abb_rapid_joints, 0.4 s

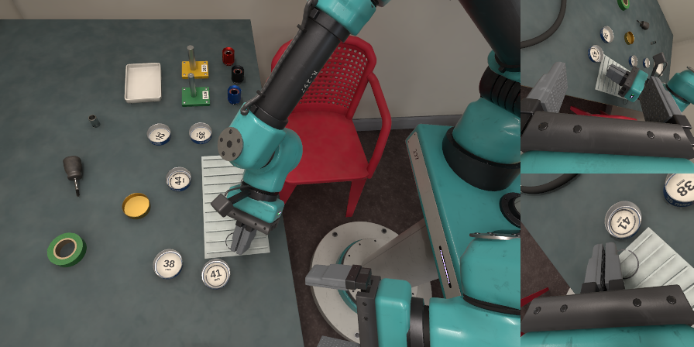R joints -21 54 97 71 19 73, 595 120 58, 23 70 -68, 88 -44 -16, 2. L joints -6 13 147 9 -37 -163, 486 249 201, 84 -18 -51, 20 -77 60, 94. Camera 601 294 631, -6 -50 -87, -100 -3 8
T_ROB_R: MoveAbsJ [-20.9,53.6,97.1,71.1,19.5,72.6], vmax, fine, tool0;
T_ROB_R: g_MoveTo 2.0;
T_ROB_L: MoveAbsJ [-6.0,13.2,146.7,9.0,-37.1,-162.9], vmax, fine, tool0;
T_ROB_L: g_MoveTo 94.0;

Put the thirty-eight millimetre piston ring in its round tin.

T_ROB_R: MoveAbsJ [-21.9,60.1,80.3,45.3,28.9,111.7], vmax, fine, tool0;
T_ROB_R: g_MoveTo 5.2;
T_ROB_L: MoveAbsJ [-5.9,13.2,146.7,9.0,-37.1,-162.8], vmax, fine, tool0;
